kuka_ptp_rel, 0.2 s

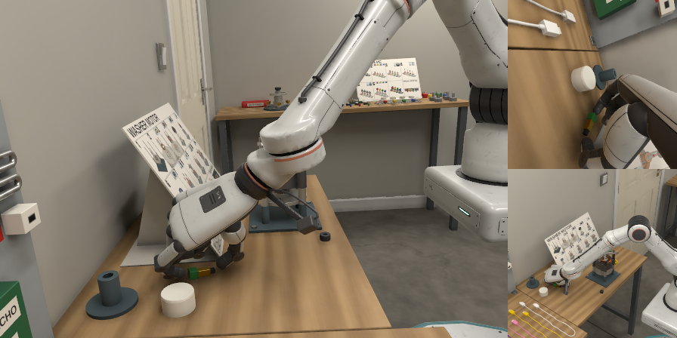R joints -30 39 97 -88 34 58, 716 238 809, 19 -46 -87, 93 37 1, 34, tips 21 28 161, 22 105 163, 9 62 105, -14 57 94, -30 55 85. Torso joints 470. Base. Camera 599 871 1165, 2 -96 -27, -100 0 -6

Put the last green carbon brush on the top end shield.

PTP_REL {A1 -0.01, A2 -0.03, A3 0.04, A4 -0.06, A5 0.01, A6 0.06}
GRIP(26.6)
SET_thumb({thumb_x 1.4, thumb_y 4.5, thumb_z -5.5})
SET_index({index_x 1.2, index_y -4.1, index_z -4.2})
